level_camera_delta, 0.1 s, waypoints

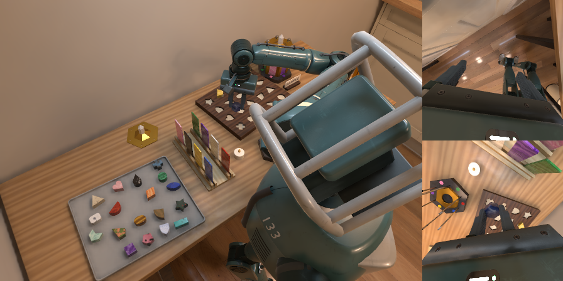R 89 758 758, -1 100 -1, -97 -1 25, 29. L -110 690 -55, 0 100 0, 10 0 100, 110. Base. Camera 922, 0 78 62, 100 0 0

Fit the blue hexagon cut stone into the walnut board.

R541529537501502499472 L499500500 B500500500
